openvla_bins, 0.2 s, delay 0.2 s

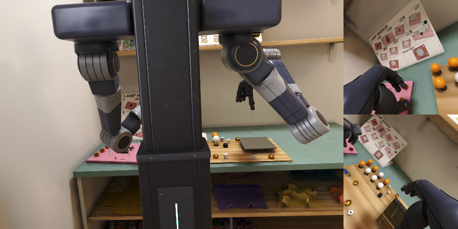R 318 -48 1153, 3 94 33, -26 -32 91, 96, tips 15 -12 123, 21 106 124, 4 106 125, -13 107 122, -28 104 102. L -34 55 1311, -1 92 39, 34 37 -86, 23, tips 15 -28 125, 24 -66 125, 6 -66 126, -10 -40 66, -22 -39 59. Base. Camera 460, -6 -98 -20

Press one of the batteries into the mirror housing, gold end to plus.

128 128 128 128 128 128 255 128 128 128 128 128 128 128 128 128 128 128 128 128 128 128 128 128 128 128 128 128 61 128 128 128 128 128 128 128 128 128 128 128 128 128 128 128 143 101 125
